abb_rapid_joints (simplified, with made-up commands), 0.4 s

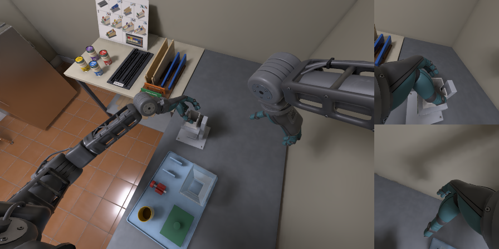R joints 134 12 -136 100 116 -82 162, 511 -133 372, 15 12 -98, -11 -99 -13, 96, tips 15 -12 123, 21 106 124, 4 106 125, -13 107 122. L joints 17 37 -26 102 63 -48 44, 557 129 203, -5 -78 -63, -99 -3 11, 67, tips 15 -6 124, 23 -87 125, 6 -88 125, -10 -40 66. Torso joints 500. Base. Head 22 63. Camera 218 24 804, 42 17 -89, 38 -93 0
T_ROB_R: MoveAbsJ [134.3,11.9,-136.4,99.9,115.9,-82.4,161.9], v10, fine, tool0;
T_ROB_R: g_MoveTo 96.0;
T_ROB_R: Set_thumb [14.9,-12.0,123.1];
T_ROB_R: Set_index [21.1,105.6,124.2];
T_ROB_R: Set_middle [3.9,106.3,125.3];
T_ROB_R: Set_ring [-12.5,106.7,121.6];
T_ROB_L: MoveAbsJ [16.8,37.4,-25.5,102.4,62.6,-48.1,43.9], v10, fine, tool0;
T_ROB_L: g_MoveTo 66.5;
T_ROB_L: Set_thumb [14.9,-5.9,124.4];
T_ROB_L: Set_index [23.3,-87.2,124.9];
T_ROB_L: Set_middle [6.4,-87.6,125.1];
T_ROB_L: Set_ring [-10.2,-39.9,66.2];
Set_torso [500.4];
Set_base [0.0,0.0,0.0];
Set_head [22.1,63.3];

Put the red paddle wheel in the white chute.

T_ROB_R: MoveAbsJ [134.3,11.9,-136.4,100.0,115.9,-82.3,161.9], v10, fine, tool0;
T_ROB_L: MoveAbsJ [14.5,42.2,-21.8,104.9,68.6,-49.0,41.2], v100, fine, tool0;
T_ROB_L: g_MoveTo 66.3;
T_ROB_L: Set_thumb [14.9,-6.2,124.4];
T_ROB_L: Set_index [23.2,-87.3,124.9];
T_ROB_L: Set_middle [6.3,-87.6,125.0];
T_ROB_L: Set_ring [-10.3,-40.2,65.9];
Set_base [-0.2,0.0,0.0];
Set_head [22.0,63.3];
